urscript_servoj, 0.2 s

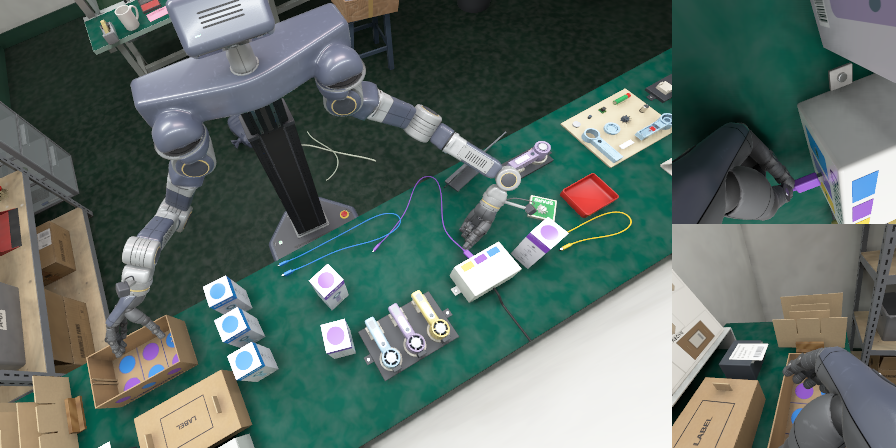R joints 94 39 -61 118 11 -84 90, 425 -517 247, 71 -2 -71, -3 -100 0, 93, tips 15 -7 124, 21 101 125, 3 100 125, -13 101 122, -27 98 106. L joints 71 52 -65 42 95 -84 75, 500 410 40, 44 -89 -9, 2 -10 100, 0, tips 11 -45 123, 17 -52 126, 7 -45 63, -10 -42 56, -22 -41 51. Torso joints 601. Base. Camera 766 -14 1111, -44 7 -90, 39 91 -12
servoj([1.6332, 0.6724, -1.0580, 2.0666, 0.1969, -1.4630, 1.5738]) # right
rq_move(9) # right
set_thumb([0.015, -0.007, 0.124]) # right
set_index([0.021, 0.101, 0.125]) # right
set_middle([0.003, 0.100, 0.125]) # right
set_ring([-0.013, 0.101, 0.122]) # right
set_little([-0.027, 0.098, 0.106]) # right
servoj([1.2349, 0.9046, -1.1341, 0.7413, 1.6542, -1.4674, 1.3170]) # left
rq_move(255) # left
set_thumb([0.011, -0.045, 0.123]) # left
set_index([0.017, -0.052, 0.126]) # left
set_middle([0.007, -0.045, 0.063]) # left
set_ring([-0.010, -0.042, 0.056]) # left
set_little([-0.022, -0.041, 0.051]) # left
set_torso([0.601])
set_base([0.000, 0.000, 0.0000])

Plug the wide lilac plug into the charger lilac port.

servoj([1.6298, 0.6736, -1.0586, 2.0629, 0.1950, -1.4621, 1.5756]) # right
rq_move(8) # right
set_middle([0.004, 0.101, 0.125]) # right
set_little([-0.028, 0.101, 0.104]) # right
servoj([1.2121, 0.9149, -1.1243, 0.7241, 1.6637, -1.4568, 1.3190]) # left
set_thumb([0.018, -0.070, 0.111]) # left
set_index([0.022, -0.023, 0.111]) # left
set_middle([0.007, -0.045, 0.062]) # left
set_ring([-0.010, -0.044, 0.056]) # left
set_little([-0.021, -0.041, 0.051]) # left
set_base([0.000, 0.000, -0.0002])
